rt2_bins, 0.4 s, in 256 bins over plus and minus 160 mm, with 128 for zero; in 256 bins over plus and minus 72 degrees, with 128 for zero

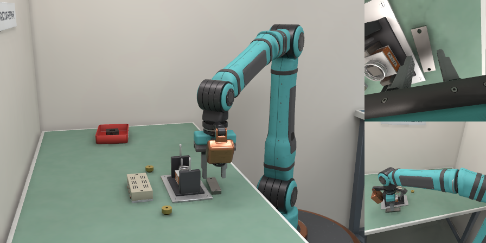R 406 410 903, 1 0 -100, -100 3 -1, 42. Camera 650 1530 1359, -13 -96 -26, -99 14 0

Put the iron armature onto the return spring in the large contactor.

0 129 128 111 128 128 128 157
